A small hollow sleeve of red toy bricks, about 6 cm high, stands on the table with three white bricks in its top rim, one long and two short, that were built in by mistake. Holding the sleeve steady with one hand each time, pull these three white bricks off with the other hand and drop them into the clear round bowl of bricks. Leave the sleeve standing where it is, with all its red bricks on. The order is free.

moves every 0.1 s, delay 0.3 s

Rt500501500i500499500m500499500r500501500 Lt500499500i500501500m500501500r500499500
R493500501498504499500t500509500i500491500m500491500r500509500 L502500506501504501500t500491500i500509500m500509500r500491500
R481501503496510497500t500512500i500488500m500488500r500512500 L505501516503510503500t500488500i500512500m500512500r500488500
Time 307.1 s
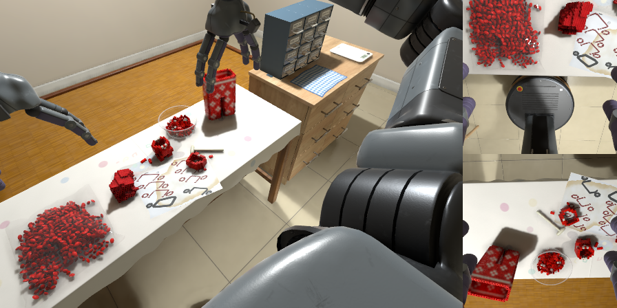C548 R496584402500600500427500432152t522413676i522587676m478587676r478413676e585540349 L400593333500600500573500568151t522588676i522412676m478412676r478588676e371543232

R473503505495514495500t500511500i500489500m500489500r500511500 L507503523505514504500t500489500i500511500m500511500r500489500
R471504506494515495500t500507499i500490499m500490499r500510499 L507504525506515504500t500493500i500511500m500511500r500489500
R471504505493515496500t500505500i500489500m500489500r500511500 L507504525506516503500t500495500i500511500m500511500r500489500
R472503504493516497500t500505500i500489500m500489500r500511500 L508503524506516503500t500495500i500511500m500511500r500489500
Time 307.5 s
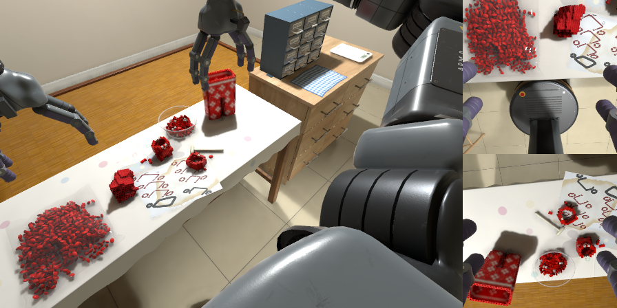C548 R489585403504600494418500442132t522425676i522575676m478575676r478425676e576534353 L401593340497600504582500558132t522576676i522424676m478424676r478576676e373542236

R472503505493516497500t500507500i500488500m500488500r500512500 L507504523507515503500t500494500i500511500m500511500r500489500
R472504505493515498500t500508500i500489500m500489500r500511500 L508505524507515502500t500493500i500511500m500511500r500489500
R472505505493515498500t500508500i500489500m500489500r500511500 L507506524507516502500t500492500i500511500m500511500r500489500
R473506505493515498500t500508500i500495500m500495500r500505500 L506506524507516502500t500491500i500504500m500504500r500496500
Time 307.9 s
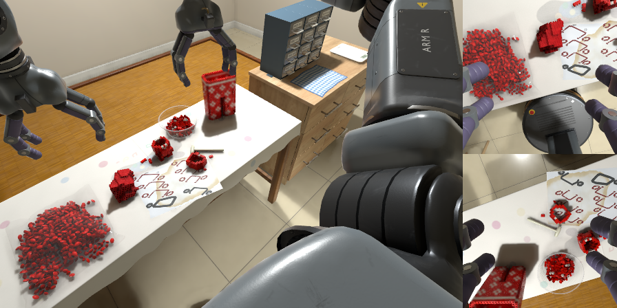C548 R477586405508598482407500464110t522432676i522562676m478562676r478438676e559529358 L405595351494599514593500537111t522568676i522438676m478438676r478562676e376543241

R473506505492516499500t500509500i500496500m500496500r500504500e467502505 L506506523508515501500t500491500i500505500m500505500r500495500
R473507505492516500500t500509500 L507507523508515501500t500491500i500503500m500503500
R474507505493515500500t500501500i500493499m500493499r500507499 L507508523507515500500t500500499i500506500m500506500r500493500
R475509505493515501500t500509500i500481498m500481498r500519498 L507508523507515500500t500492499i500519498m500519498r500481498
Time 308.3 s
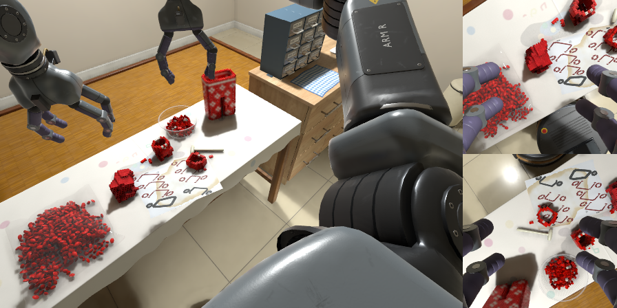C548 R464589406505595468401501487090t522443676i522552676m478552676r478448676e544529361 L408598362497597525599500513091t522557676i522447676m478447676r478553676e378546245

R474509505493516501500t500504500i500496500m500496500r500504500 L506509523508515499500t500498500i500502500m500502500r500498500
R475510505492516501500t500502500i500506501m500506501r500494501 L506510522508516499500t500497500i500495500m500495500r500506500
R474510504492515502500 L505511522507516499500
R475511504493515503500t500498500 L505512522507515498500i500495500m500495500
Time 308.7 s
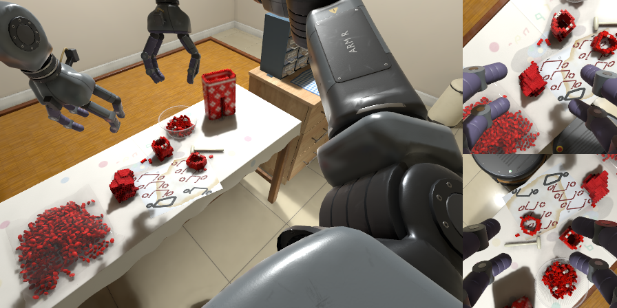C548 R452592408496590457401501511069t522452676i522540675m478540675r478460675e531534362 L411602373504594535599500490071t522550676i522459675m478459675r478540675e379551248

R476512504493516503500 L506513522507515498500
R477513504493516503500 L505514521507515498500
R477515504493515504500 L505515520507515497500
R478516504493516504500 L504516519507515497500
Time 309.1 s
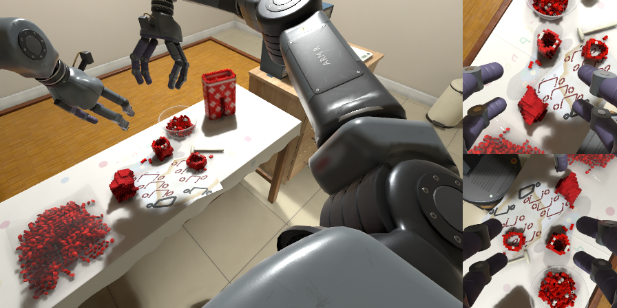C548 R441597410482584449406500534081t522450676i522550676m478550676r478450676e522543363 L414607383516589542594499466081t522550676i522450676m478450676r478550676e382558252

R478517503493516504500 L505517519506516497500
R479518503494516505500 L505518519506516496500
R482519503494515506500 L504519518506515496500
R484518503494515506500 L503519516506514496500
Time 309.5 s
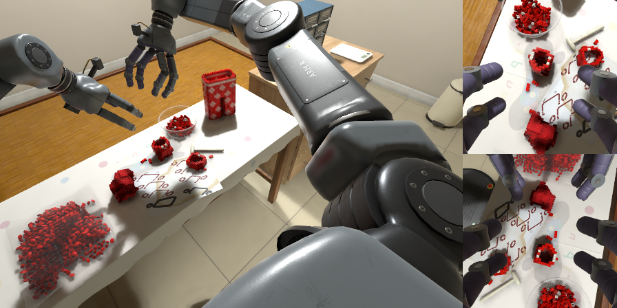C548 R430604411465577446417501555081t522450676i522550676m478550676r478450676e519551363 L417614392530584544583499444081t522550676i522450676m478450676r478550676e388567257

R489513502496511504500 L502514510504510497500
R495505500 L501506504
hold
hold
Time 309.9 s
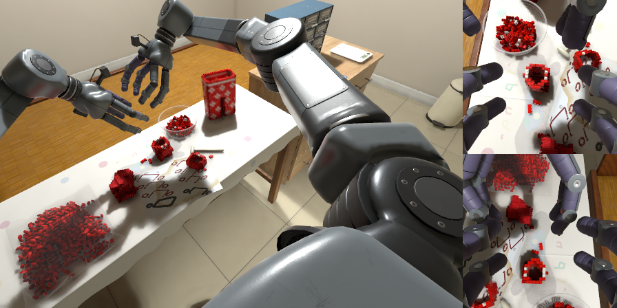C548 R422611413450570449430501571082t522449676i522550676m478550676r478450676e523556364 L418622398545579542570499428081t522550676i522450676m478450676r478550676e397573264

hold
hold
R501501500 L500501500
R501504500e502502500 L500504500e500504500
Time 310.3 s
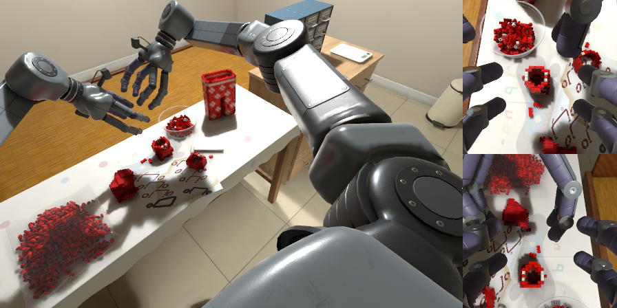C548 R422611413449569449430501572082t522449676i522550676m478550676r478450676e524556364 L418622399545579543570499428081t522550676i522450676m478450676r478550676e397573265

R500511500e501509500 L500511499e499511500
R499518500e501518500 L500518500e499519500
R499524500500500500500e501523500 L499524500e500523500
R500529500e501525500 L500528500e501525500
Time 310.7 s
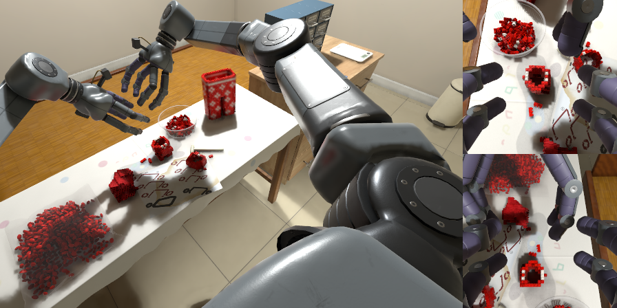C548 R422611413449569450430500572082t522449676i522550676m478550676r478450676e524555364 L418621399544579543570500428081t522550676i522450676m478450676r478550676e397573265

R500526500e500524500 L500526500e501524500
R500522500e500522500 L500522500e500522500
R500520500e501521500 L500520499e499521500
R500520500e501522500 L500521499e499522499
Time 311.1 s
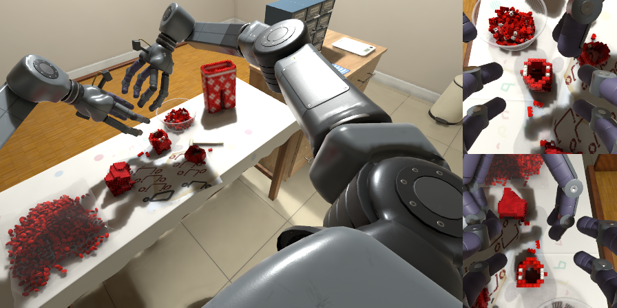C548 R422613413449569450430500572082t522449676i522550676m478550676r478450676e524556364 L418623399544579543570499428081t522550676i522450676m478450676r478550676e397574265

R500521500e501522500 L500522500e500522500
R500520500e501521500 L500520500e500521500
R500514500e501518500 L500514500e499518500
R500506500 Le500510500
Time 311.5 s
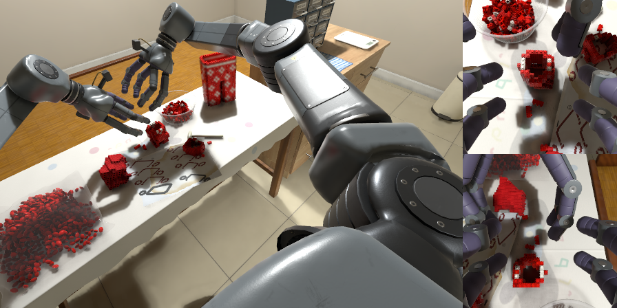C548 R422612413449569450430500572082t522449676i522550676m478550676r478450676e524556364 L418623399544579543570500428081t522550676i522450676m478450676r478550676e397574265

hold
hold
hold
hold
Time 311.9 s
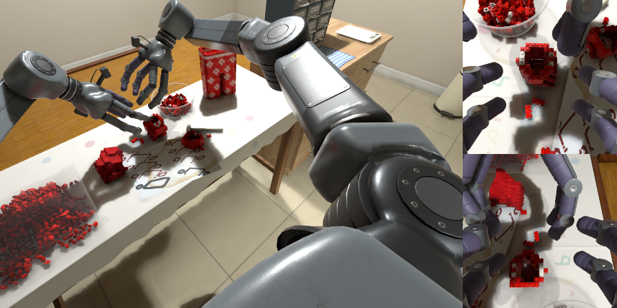C548 R422610413449569450430500572082t522449676i522550676m478550676r478450676e524555364 L418621399544579543570500428081t522550676i522450676m478450676r478550676e397573265

R500504500t500503500i500498500m500498500r500502500 L500501500t500498500i500502500m500502500r500498500
R501506500t500511500i500489500m500489500r500511500 L501501500t500497500i500505500m500505500r500495500
R501507500t500512500i500488500m500488500r500512500 L502505501t500498500i500502500m500502500r500498500
R500508501t500512500i500488500m500488500r500512500 L503511503
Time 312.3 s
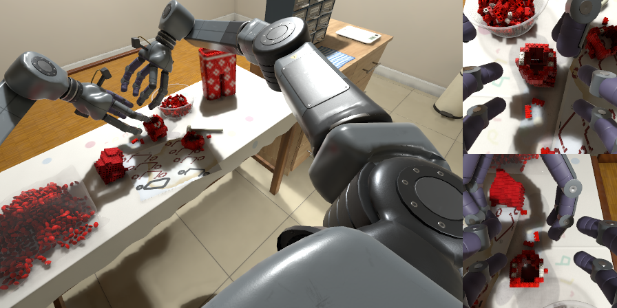C548 R422612413449569450430500572081t522450676i522550676m478550676r478450676e524556364 L418622399544579543570500428080t522550676i522450676m478450676r478550676e397573265

R500508501t500512500i500488500m500488500r500512500 L503515505
R500508500500501500500t500512500i500487500m500487500r500513500 L504516505
R501508500t500513500i500487500m500487500r500513500 L505516505
R501508501t500504499i500495499m500495499r500505499 L505516504
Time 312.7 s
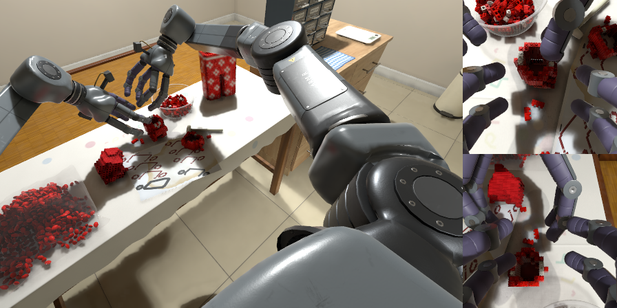C548 R422615413449569450430500572051t522466676i522535676m478535676r478465676e523557364 L419626400544579543570499428076t522548676i522453676m478453676r478548676e399575266

R500507501t500511497i500484495m500484495r500516495 L504516504
R500506500t500503499i500496499m500496499r500504499 L502516504501501501500
R500506500t500510497i500487496m500487496r500513496 L503514504
R501506501t500498501i500504502m500504502r500496502 L504513503500500500500
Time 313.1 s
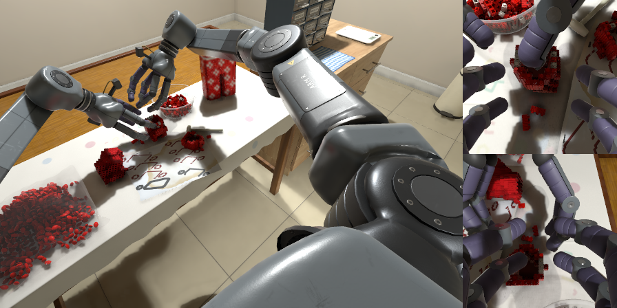C548 R422618414448569450431500572025t522478675i522522675m478522675r478478675e523559364 L421633402545579543570499428076t522548676i522452676m478452676r478548676e403577268

R501505501t500502500i500496499m500496499r500504499 L503512503
R500505500t500495503i500506503m500506503r500494503 L502511502
R499504499 L501510502
R500503500t500497501 L501508501
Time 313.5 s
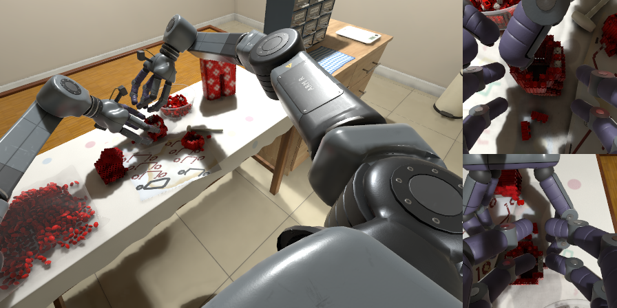C548 R423621414448569450431500572016t522482674i522517674m478517674r478483674e522560364 L423639404545579543569500428076t522548676i522452676m478452676r478548676e408579271

R500502500 L501504500
hold
hold
hold
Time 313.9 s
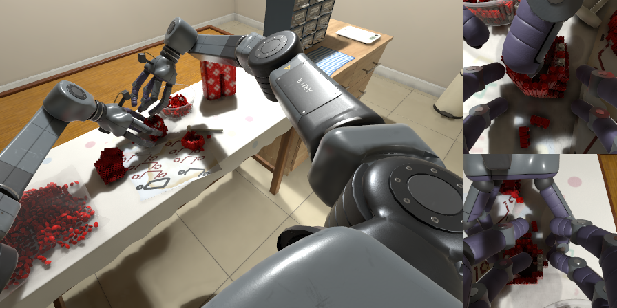C548 R423623414448569450431500572022t522479676i522520676m478520676r478480676e522561364 L423642404545579543569500428076t522548676i522452676m478452676r478548676e410580272

Lt500496500i500504500m500504500r500496500
Lt500488500i500512500m500512500r500488500
Lt500488500i500512500m500512500
Lt500497500i500505500m500505500r500495500
Lt500491498i500516497m500514497r500486497
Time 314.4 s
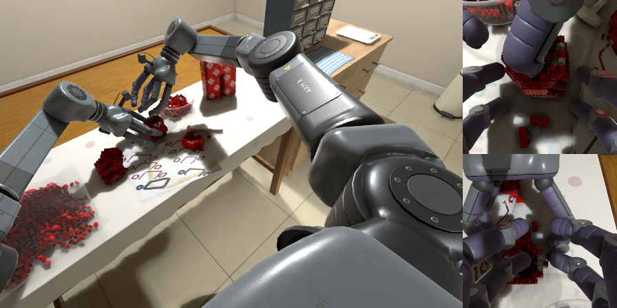C548 R422623414448569450431500572022t522479676i522520676m478520676r478480676e522561364 L423642404545579543569500428072t522545676i522454676m478454676r478546676e410580272

Lt500481495i500529492m500525492r500475493
Lt500477493i500534489m500528490r500472490
L500500500t500480495i500530491m500514495r500485495
Li500529493m500502501r500497501
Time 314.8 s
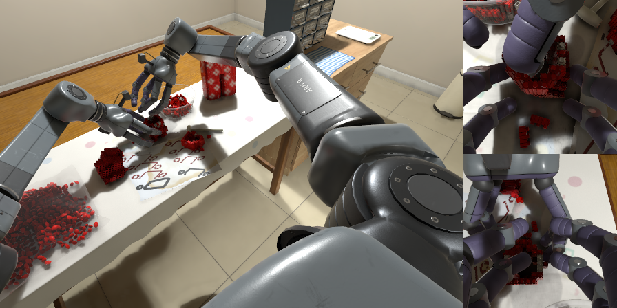C548 R423623414448569450431500572022t522479676i522520676m478520676r478480676e522561364 L423642404545579543569500428060t522539676i522460676m478469674r478531674e410580272

Lt500485498i500523495m500491505r500509505
Lt500489498i500518496m500488505r500512505
R500501500 Lt500493499i500513497m500486504r500514504
R500506500 Lt500494499i500511498m500488503r500512503
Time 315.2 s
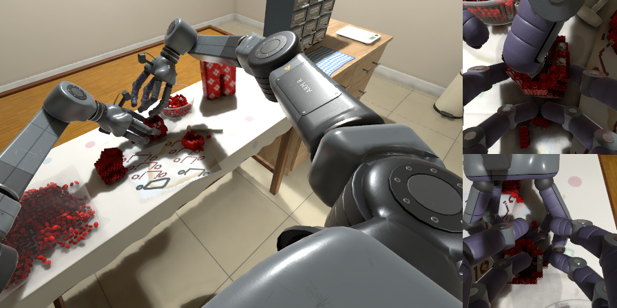C548 R423623414448569450431500572022t522479676i522520676m478520676r478480676e522561364 L423642404545579543569500428059t522538675i522460676m478488669r478513669e410580272

R499512500501501500500 Lt500495500i500509499m500491502r500509502
R499514500
R499512501 Lt500492499i500514498m500502500r500499500
R499509500 Lt500490498i500515497m500505499r500496499
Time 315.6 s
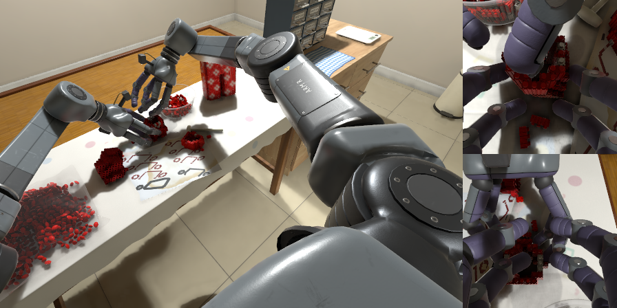C548 R422625414448570450431500572022t522479676i522520676m478520676r478480676e522562364 L423642404545579543569500428060t522539676i522460676m478472674r478528675e410580272

R500507500
Lt500491498i500514497m500502499
Lt500492498i500513497m500499500r500501500
Rr500499500 Lt500493499i500511498m500497501r500503501
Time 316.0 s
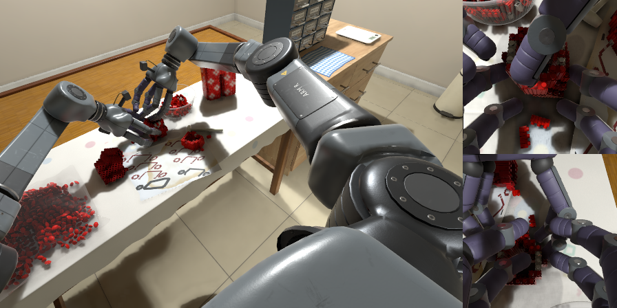C548 R422630414448570451431500573022t522479676i522520676m478520676r478480676e521565363 L423642404545579543569500428059t522538676i522460677m478473674r478528675e410580272

Lt500494499m500496501
Rt500504500i500496500m500496500r500504500 Lm500498500
Rt500505500i500495500m500495500r500505500 Lt500493499i500512498
R500501500500500501500t500505500i500495500m500495500 Lt500492499i500513498m500501500r500499500
Rt500505500i500495500m500495500r500505500 Lm500502500r500498499
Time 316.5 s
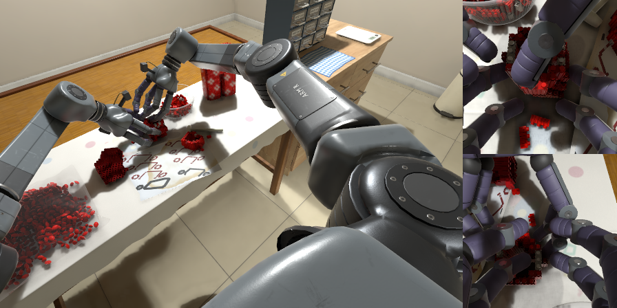C548 R422630414448570451432500573022t522479676i522520676m478520676r478480676e521565363 L423642404545579543569500428060t522539676i522460677m478471675r478530675e410580272

Rt500505500i500495500m500495500r500505500 Li500514497
R500501500500500500500t500505500i500495500m500498500r500499500 Li500513498m500501500
Rt500505500i500494500m500500499r500499500 Li500512498m500499500r500501500
Rt500505500i500494500m500500499 Lt500493498
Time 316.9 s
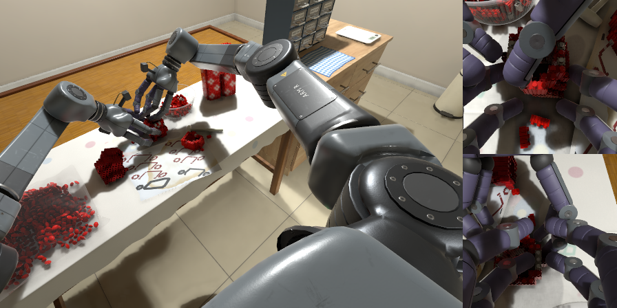C548 R422630414447569451432500573009t522486676i522514676m478515676r478485676e521565363 L423642404545579543569500428060t522538676i522460677m478472674r478529675e410580272

Rt500501500i500498499m500497499r500502499 Li500511498m500498500r500502500
Rt500505497i500492495m500488496r500511496 Lt500493499
Rt500513493i500481489m500477490r500522490 Lt500491499i500514498m500502500r500498500
Rt500515492i500478488m500475488r500524488 Lt500489498i500517497m500505499r500495499
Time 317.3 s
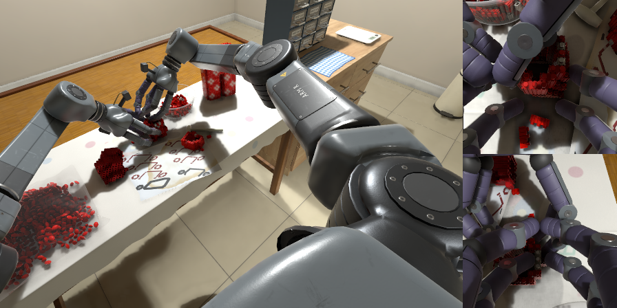C548 R422630414447570451432500573000t522492676i522509677m478515676r478485676e521565363 L423642404545579543569500428060t522539676i522460677m478472674r478529674e410580272

Rt500507496i500488494m500486494r500514494 Lm500505499r500495499
Rt500500499i500498500m500496499r500503500 Lt500490498i500516497m500502500r500498500
Rt500498500i500500499m500497499r500501500 Lt500492498i500514497m500498500r500502500
Ri500500499 Lt500494499i500511498m500495501r500505501
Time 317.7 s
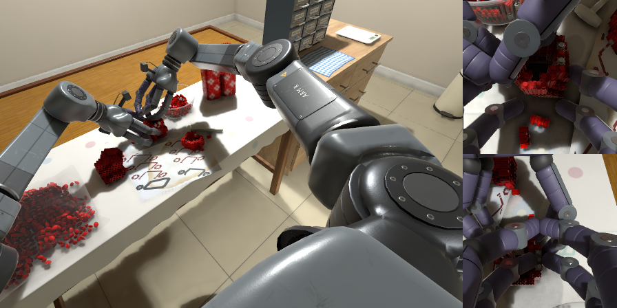C548 R422630415447570451432499573000t522493675i522507674m478511675r478489674e521565363 L423642404545579543569500428059t522538676i522460677m478474674r478527674e410580272

Lt500495499i500509498m500494501r500506501
R499502501t500505498i500494498m500491497r500508497 Lt500494499i500510498m500497501r500503501
R498502501t500513494i500481491m500479490r500521491 Lt500491499i500513498m500502500r500499500
R498502502t500521489i500471483m500469482r500532483 Lt500489498i500517497m500506499r500494499
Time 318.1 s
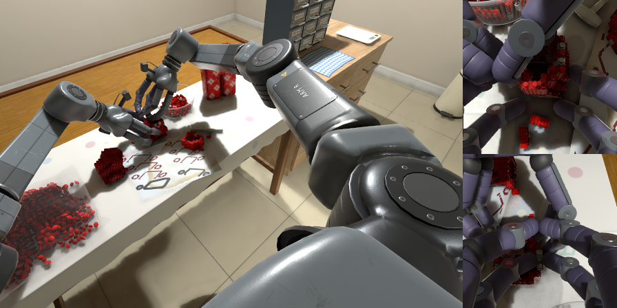C548 R422630415447570451432499573000t522491675i522508674m478511675r478487675e521565363 L423642404545579543569500428060t522539676i522460677m478472674r478529674e410580272

Rt500514492i500479489m500476488r500525488
R498501502t500507496i500489494m500485493r500516493 Lt500491498i500516496m500502499r500497499
Rt500500499i500498499m500494498r500506498 Lt500493498i500513497m500498500r500502500
R498501502t500497500i500503500m500498499r500503499 Lt500495499i500511498m500495501r500505501
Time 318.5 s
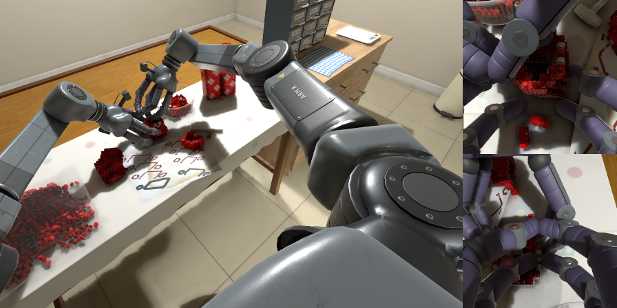C548 R422630415447569451432500573000t522493674i522506674m478510675r478488675e519566363 L423642404545579543569500428059t522538676i522459677m478474674r478527674e410579272

R498501502i500503501r500503499 Lt500496499i500510498m500494501r500506501
R498500502 Li500511498m500497501r500504501
R498499502t500509496i500489495m500487494r500516493 Lt500494499i500514498m500501500r500499500
R498497501t500517492i500476487m500476487r500529486 Lt500492499i500519496m500505499r500495499
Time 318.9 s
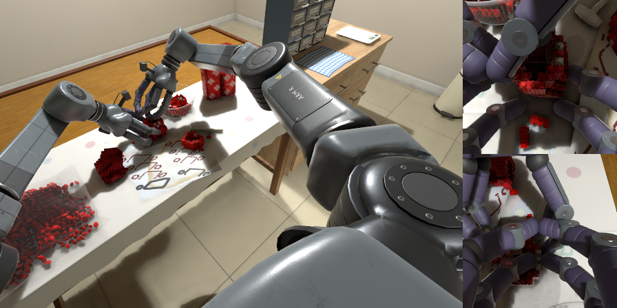C548 R421630415448570451432500573000t522490674i522508674m478510675r478486675e517566363 L423642404545579543569500428060t522537676i522459677m478472674r478529674e410579272

R499494501t500520490i500472483m500471483r500534482 Lt500491498i500520496m500506498r500493498
R500491500t500513494i500481490m500479489r500526488 Lt500491499i500518497m500504499r500496499
R501488498t500506497i500490495m500488494r500517493 Lt500492499i500516497m500501500r500499500
R502485498t500499500i500499500m500497499r500508498 Lt500493499i500514498m500498501r500503501
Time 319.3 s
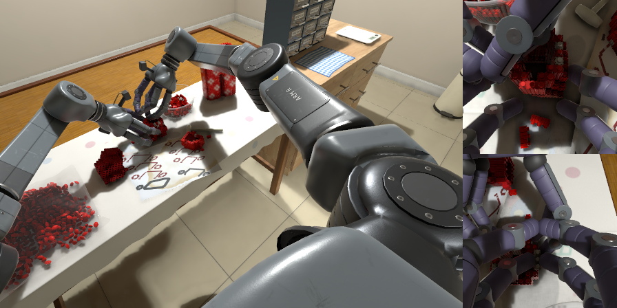C548 R421629416448570451432500573000t522493673i522506673m478507674r478486675e517566362 L423642404545579543569500428059t522538676i522459677m478473674r478528674e410579272

R502490499t500496501i500503501m500500501r500504499 Lt500493499i500512498m500496501r500504501
Ri500503501m500499500 Lt500494499i500510498m500495501r500505501
Lt500495499i500509498m500495501r500505501
Rt500508497i500489495m500486494r500516493 Lr500503501
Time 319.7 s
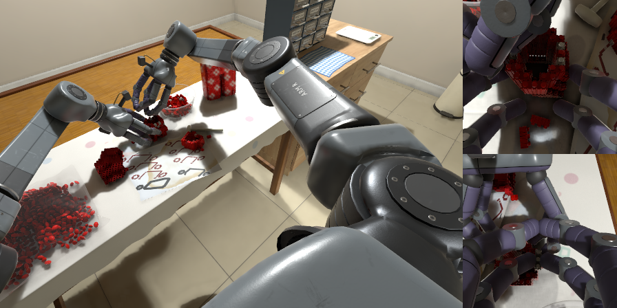C548 R421624415447570451432500573000t522491673i522507674m478509674r478486676e520562363 L423642404545579543569500428060t522538676i522460677m478474674r478527674e410580272

Rt500517492i500476487m500474486r500527486 Lt500493499i500512498m500501500r500499500
R502495502501501499500t500520490i500472484m500469483r500532482 Lt500490498i500516497m500506499r500494499
R506486507503502498500t500513493i500481489m500477487r500525487 Lt500489498i500518497m500507498r500493498
R512479515506503497500t500506496i500490495m500486493r500517492 Li500517497
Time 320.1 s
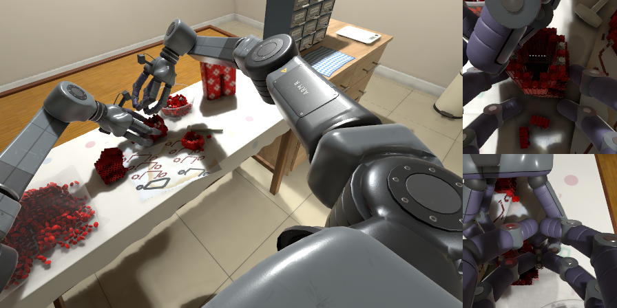C548 R421624415447570451432500573000t522492673i522506673m478510675r478487675e520563363 L423642404545579543569500428060t522539676i522460676m478469675r478532675e410580272

R517479523508504496500t500499500i500499500m500495498r500508497 Lt500490498i500515497m500500499r500499500
R521486528508505495500t500496501i500504502m500499500r500503499 Lt500492499i500513498m500497501r500503501
R522495529508505495500i500504502 Lt500493498i500511498m500495501r500505501
R521502528508504496500i500503501r500503499 Lt500494499i500510498m500495501r500505501
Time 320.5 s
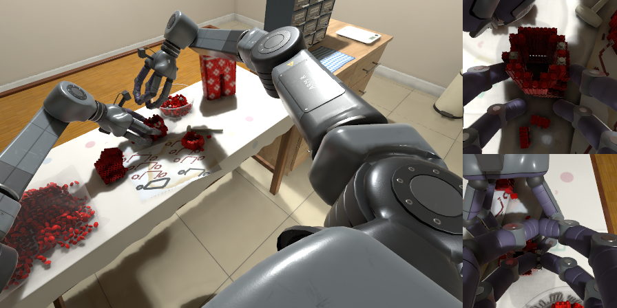C548 R425617420448574458434497575000t522492673i522506673m478509674r478488675e525556364 L423642404545579543569500428059t522539676i522460676m478476673r478525673e410580272

R518507524507503496500t500507497i500491495m500487494r500514494 Lm500497501
R515510519506503496500t500517492i500477487m500475487r500526487 Lt500491499i500514498m500501500r500499500
R510512514505503497500t500520490i500472484m500469482r500532482 Lt500489498i500517497m500505499r500495499
R507511510503502498500t500513494i500481490m500476488r500525487 Lm500506499r500494499
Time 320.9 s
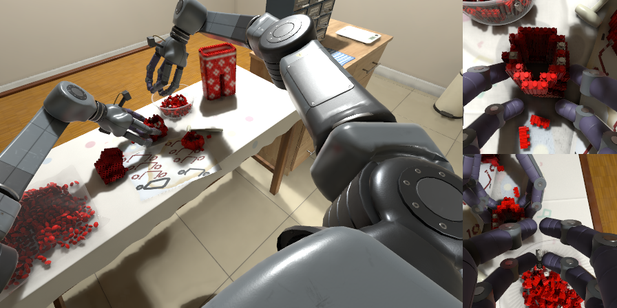C548 R435616433451582470439492579002t522489674i522509674m478511675r478487675e526555365 L423642404545579543569500428060t522539676i522460676m478471674r478530675e410580272

R503506504t500506497i500490495m500485493r500516492 Li500516497m500503499r500497499
R500501500501500500500t500499500i500499500m500494498r500507497 Lt500491498i500514497m500499500r500501500
Rt500496501i500505502m500499500r500502499 Lt500492499i501512498m500496501r500504501
Rt500496501 Lt500493499i501510498m500495501r500505501
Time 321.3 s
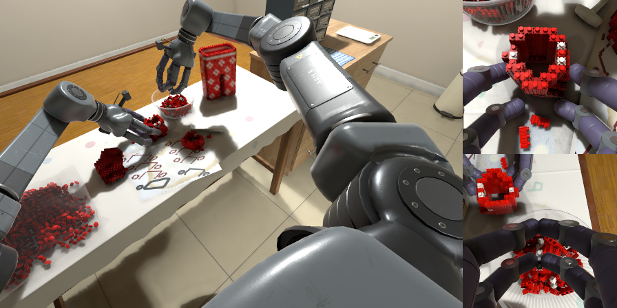C548 R439621439453585477441490580000t522492673i522506672m478509674r478488675e526556365 L423642404545579543569500428059t522539676i522460677m478475674r478526674e410580272

Rr500503499 Lt500494499m500496501r500504501
Rt500491504i500510504m500507502r500494502
Rt500473508i500530508m500527507r500477505 Li501510498
Rt500448507i500560506m500558505r500453507 Li501510498
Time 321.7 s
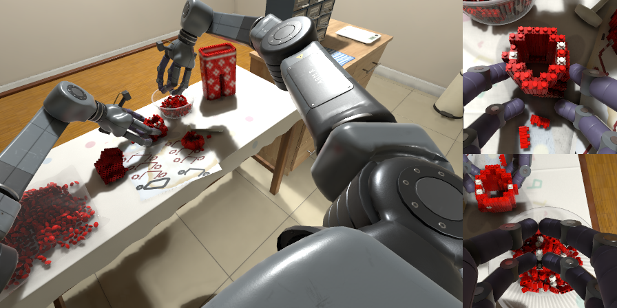C548 R439621439453585477441489580003t522488674i522510674m478511675r478487675e527555365 L423642404545579543569500428060t522539676i522460676m478471674r478529675e410580272

R500500500t500438499i500562500m500562500r500447502
Rt500460496i500540496r500451495
Rt500477494i500524493m500525493r500468493
Rt500490497m500512496
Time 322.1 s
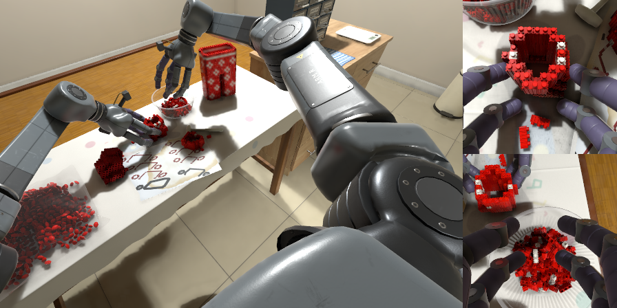C548 R439621439453585477441489580089t522446683i522554684m478551683r478453683e527555365 L423642404545579543569500428060t522539676i522460676m478470675r478531675e410580272

Rt500493498
Rt500499499i500502499m500501499r500499499
R500499499t500516500i500491500m500491500r500509500 Lt500491498i501514497m500503499r500497499
R499497497t500514500i500488500m500489500r500512500 Lt500490498i501515497m500504499r500496499
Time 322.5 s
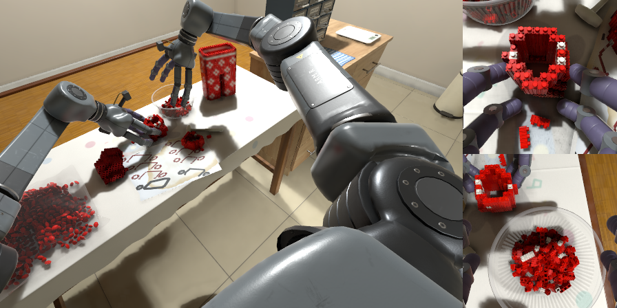C548 R439621439453585477441489580152t522412677i522587677m478586676r478414676e527555365 L423642404545579543569500428060t522539676i522460676m478470675r478531675e410580272

R499496497499500500500t500511499i500490499m500489499r500511499 Li501515497m500504499r500496499
R499496496t500505499i500490499m500490499r500511499 Li501515497
R499496495t500505500i500489500m500489500r500512500 Li501514497
R499495495500499500500t500505500i500488500m500488500r500513500 Lt500491498i501513497m500499500r500501500
